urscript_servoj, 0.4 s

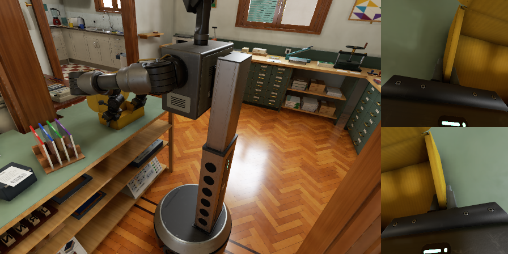R joints 75 17 -105 87 -59 -37 154, 591 -122 819, 45 0 -89, 2 -100 0, 10. L joints 78 15 -110 88 -58 -36 160, 588 118 819, 45 1 -89, 2 -100 0, 10. Torso joints 775. Base. Camera -362 818 1479, 40 -76 -52, -87 -49 5
servoj([1.3174, 0.3007, -1.8266, 1.5262, -1.0309, -0.6480, 2.6844]) # right
rq_move(233) # right
servoj([1.3614, 0.2635, -1.9131, 1.5357, -1.0156, -0.6320, 2.7995]) # left
rq_move(233) # left
set_torso([0.775])
set_base([0.000, 0.000, 0.0000])

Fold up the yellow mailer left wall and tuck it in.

servoj([1.3291, 0.3121, -1.8145, 1.5742, -1.0512, -0.6825, 2.7157]) # right
rq_move(200) # right
servoj([1.3752, 0.2809, -1.8999, 1.5881, -1.0341, -0.6626, 2.8199]) # left
rq_move(200) # left
set_torso([0.773])
set_base([0.000, 0.000, -0.0001])
